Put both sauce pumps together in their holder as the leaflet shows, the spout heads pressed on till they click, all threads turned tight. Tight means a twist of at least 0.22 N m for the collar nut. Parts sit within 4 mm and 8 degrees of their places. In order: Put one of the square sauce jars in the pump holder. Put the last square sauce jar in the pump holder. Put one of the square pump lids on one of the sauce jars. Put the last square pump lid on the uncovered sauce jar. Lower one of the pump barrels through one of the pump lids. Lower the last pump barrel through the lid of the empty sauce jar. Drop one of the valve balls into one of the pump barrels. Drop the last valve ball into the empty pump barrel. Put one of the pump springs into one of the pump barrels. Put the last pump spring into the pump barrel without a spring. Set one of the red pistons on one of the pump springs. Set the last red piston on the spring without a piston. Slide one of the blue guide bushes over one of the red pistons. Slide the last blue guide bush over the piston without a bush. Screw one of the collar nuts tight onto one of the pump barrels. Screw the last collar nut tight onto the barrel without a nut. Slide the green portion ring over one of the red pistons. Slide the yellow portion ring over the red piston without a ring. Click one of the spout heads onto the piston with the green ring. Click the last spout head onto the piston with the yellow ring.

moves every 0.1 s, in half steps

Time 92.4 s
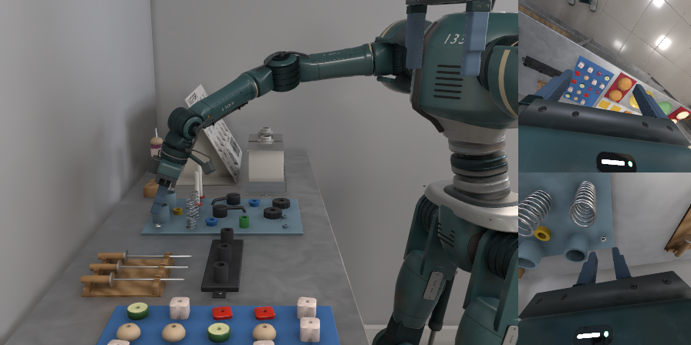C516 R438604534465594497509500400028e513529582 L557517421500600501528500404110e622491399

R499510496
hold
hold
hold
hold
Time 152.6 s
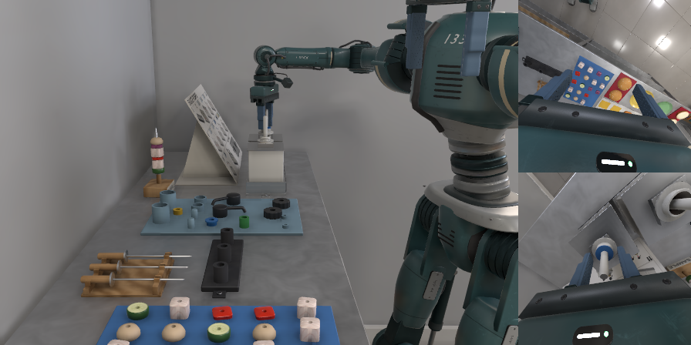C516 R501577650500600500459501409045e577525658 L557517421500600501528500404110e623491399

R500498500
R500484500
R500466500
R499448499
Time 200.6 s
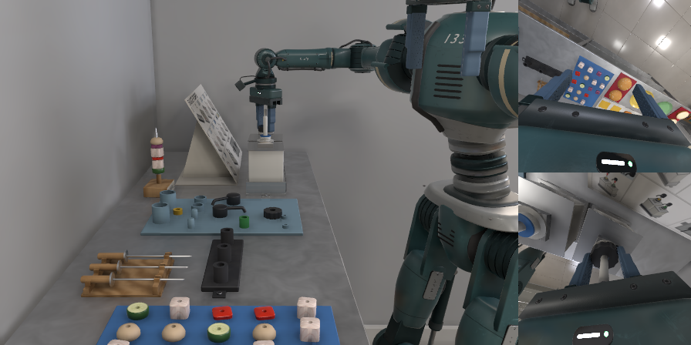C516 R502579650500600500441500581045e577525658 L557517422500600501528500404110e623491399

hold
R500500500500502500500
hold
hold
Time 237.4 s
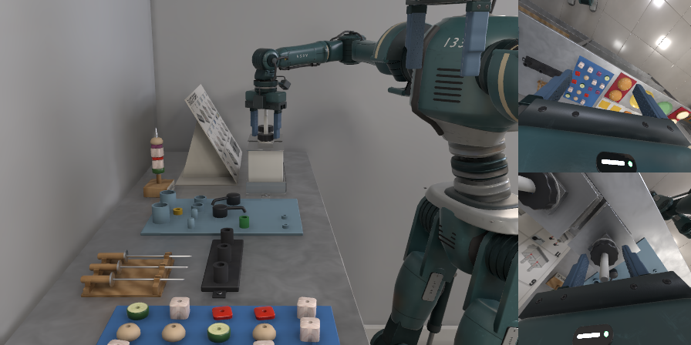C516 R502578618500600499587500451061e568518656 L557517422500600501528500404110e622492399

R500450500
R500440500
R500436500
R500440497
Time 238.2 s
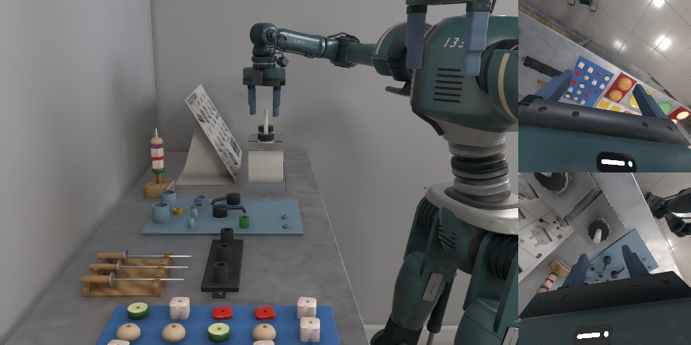C516 R501562609500600499590500457061e563520654 L557517422500600501528500404110e622492399

R484538409500478500500
R484544406500476500500
R484550403500476500500e435542459
R483550404500476500500e434538452
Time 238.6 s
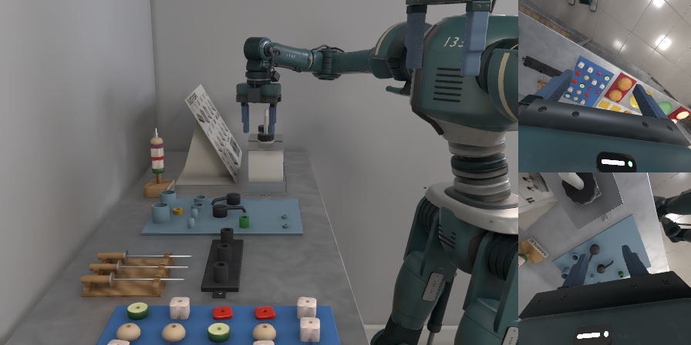C516 R497572590500600499596499473061e549529647 L557516422500600501528500404110e622492399

R483550404500476500500
R483548404499476501500
R484550406499476501500
R484552406500476500500
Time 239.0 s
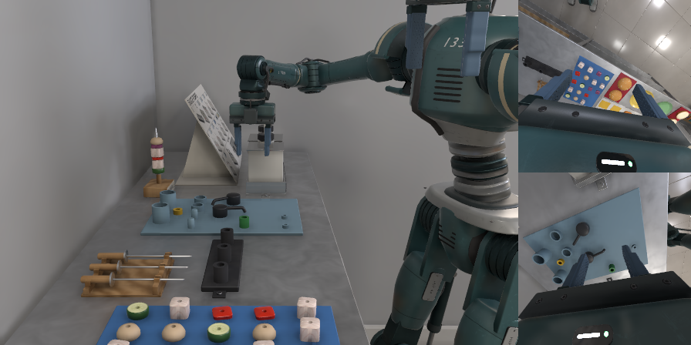C516 R494582570500600499600500490061e536537635 L557517422500600501528500404110e622492399

R484552406500476500500
R484552406500476503500
R484554409500476503500
R486554410500478500500
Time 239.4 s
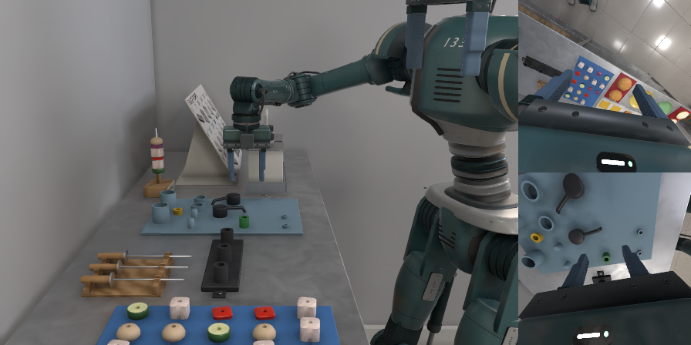C516 R491593551500600500600500508061e527545620 L557517421500600501528500404110e622492399

R485552421500480500500
R489548437499484501500
R493540460499490501500
R498528480499494501500
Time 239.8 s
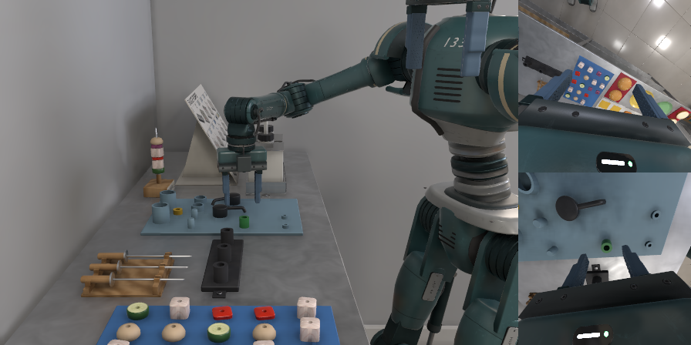C516 R489601539500600500599500517061e523550608 L557517421500600501528500404110e622492399

R499514493
hold
R500500500
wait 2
R504510499501500499473
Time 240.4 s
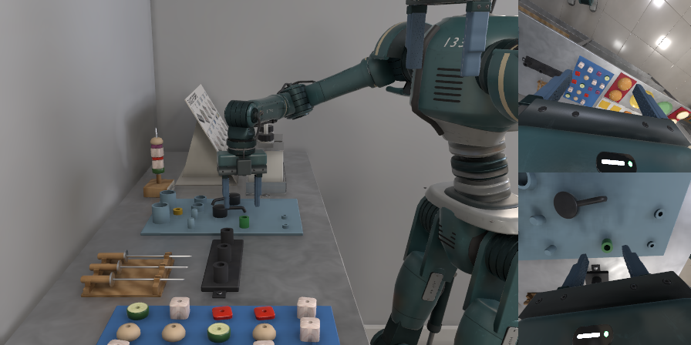C516 R489603538500600499598501518061e523551607 L557517421500600501528500404110e622492399

R507520499501498499500
R507526499
R503526500501498501500
R501524501
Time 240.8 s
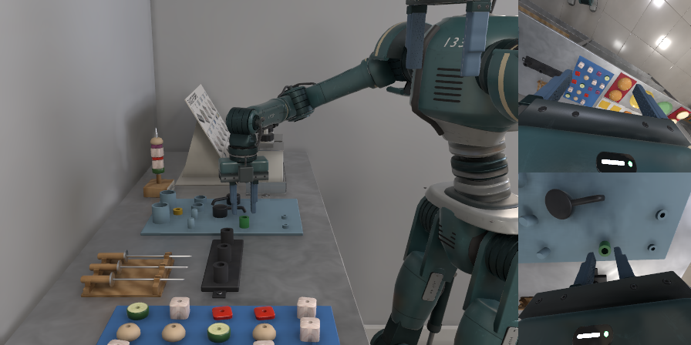C516 R490608538500600500598500519034e524553607 L557517421500600501528500404110e622492399

R500520500
R500518500
R500520500
R500518500
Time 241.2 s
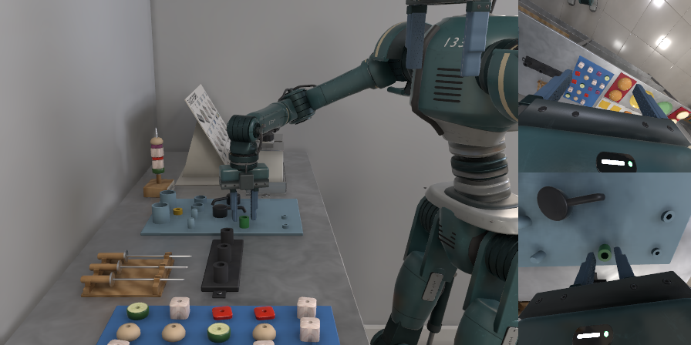C516 R490612538500600500598500519034e524555606 L557517421500600501528500404110e622492399

R500516500
hold
R500504500
hold
hold
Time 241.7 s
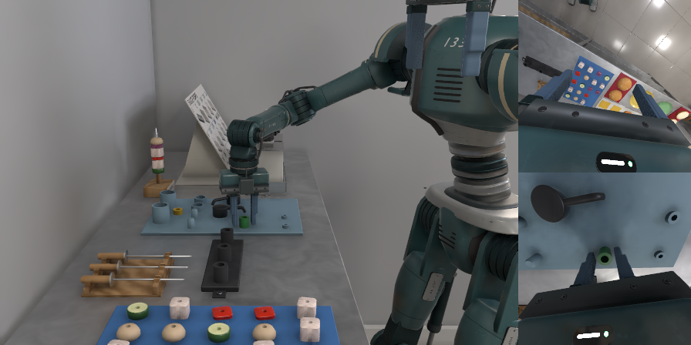C516 R490614538500600500598500520034e525555606 L557517421500600501528500404110e622492399

R500500500500500500486
hold
hold
hold
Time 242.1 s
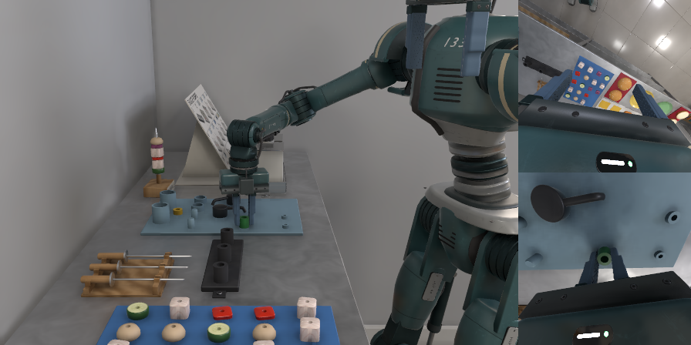C516 R490614538500600500598500520023e525555606 L557517421500600501528500404110e622492399

R500490500
R501476501500500500497
R499460514
R501448537
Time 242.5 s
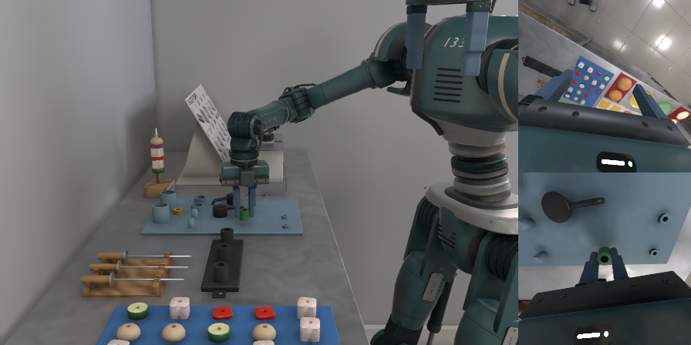C516 R490608540499600500598500520022e524554607 L557517421500600501528501404110e622492399

R500444562
R499442582
R496442593500500497500e522456575
R493444599
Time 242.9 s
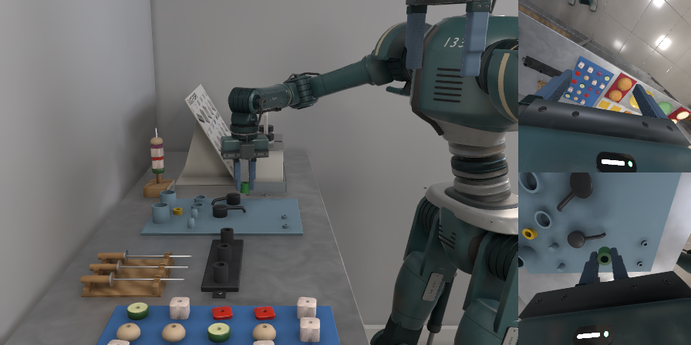C516 R489596557500600500598500520022e528547621 L557517422500600501528501404110e622492399

R490448599
R489448597
R490448599
R489450600
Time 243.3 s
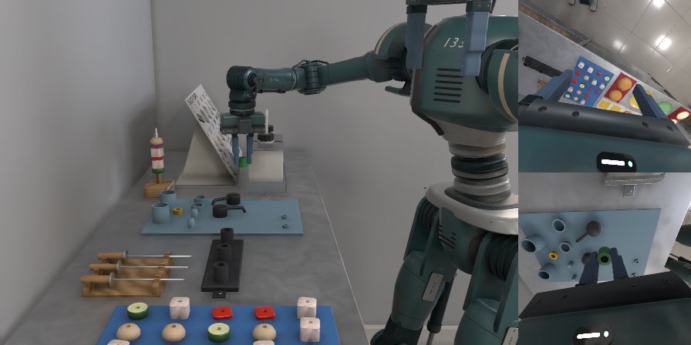C516 R487586578500600500598500520022e535538634 L557517421500600501528501404110e622492399

R489450600
R489450600
R490450601
R494452600
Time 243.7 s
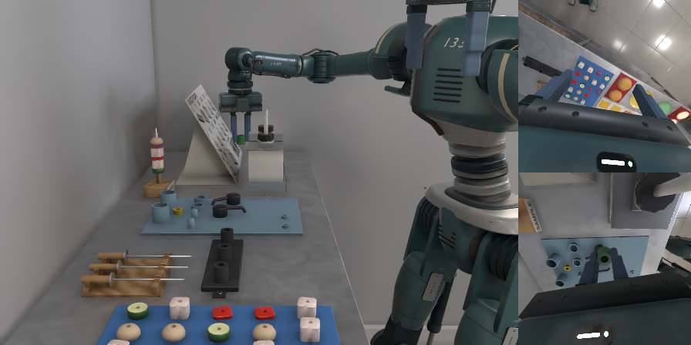C516 R485576599500600500598500520022e544531643 L557517421500600501528501404110e622492399

R499450599
R504450599
R513450600
R520452599
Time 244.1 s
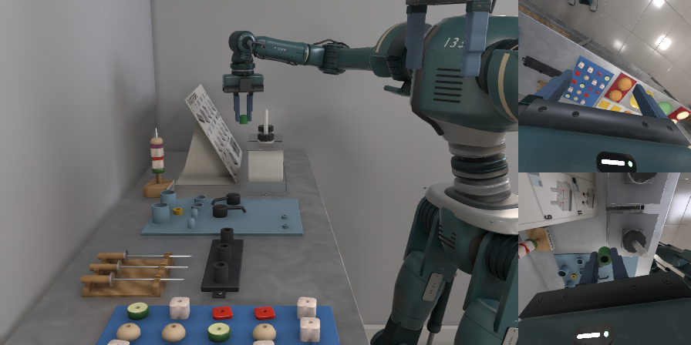C516 R487565620500600500598500520022e553525650 L557517421500600501528501404110e622492399

R528454596
R538456595
R547464587
R549472574
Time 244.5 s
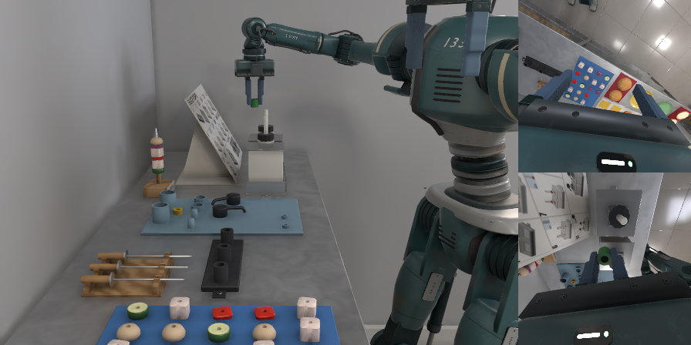C516 R494558637500600500598500520022e566519655 L557517421500600501528501404110e622492399

R543486556
R532498535
R519504518501502499500
hold
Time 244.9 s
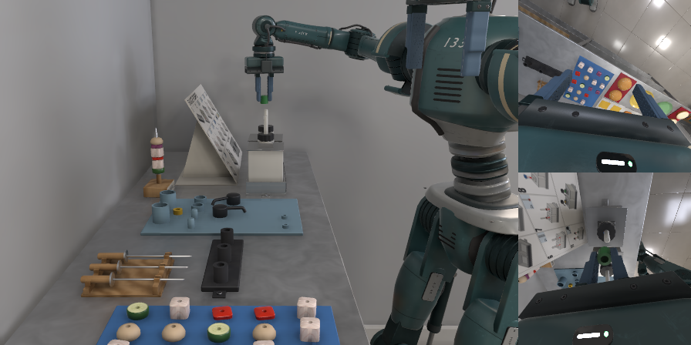C516 R501556645500600500598500519022e574515657 L557517421500600501528500404110e622492399

hold
hold
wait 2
R504504513
R507508526501500501500
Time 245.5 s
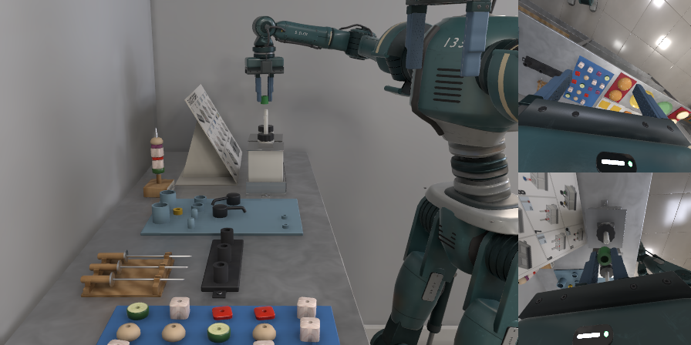C516 R501557646500600501598499519022e575514657 L557517421500600501528500404110e622492399

R507514526
R504520516
R501522507
R500520503
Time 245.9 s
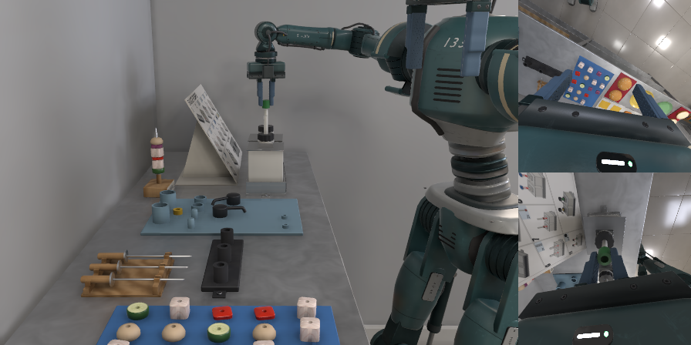C516 R502561650500600501598500519022e577513658 L557517421500600501528500404110e622492399

R500522500
R500530500
R499542501e504506502
R499548501
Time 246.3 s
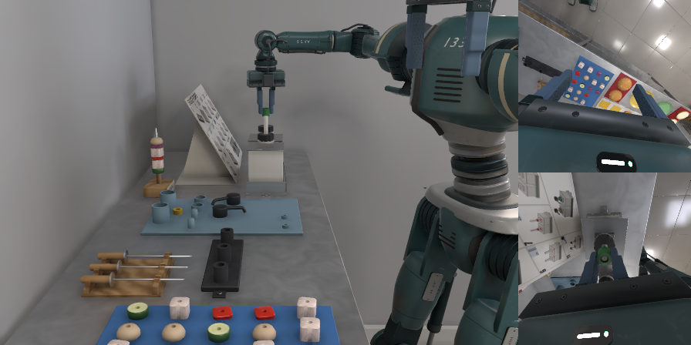C516 R502568650500600501598500519022e578513658 L557516421500600501528500404110e622492399

R497540500500498503500
R499530501
R501514501500500500500
R501506501
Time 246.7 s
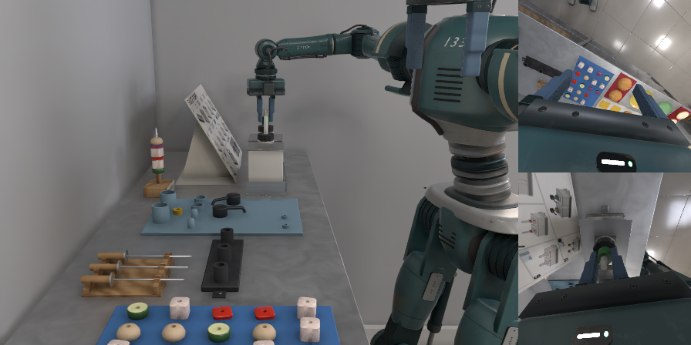C516 R502573650499600501598501519022e578514658 L557517421500600501528500404110e622492399

hold
hold
R500500500500500500516
hold
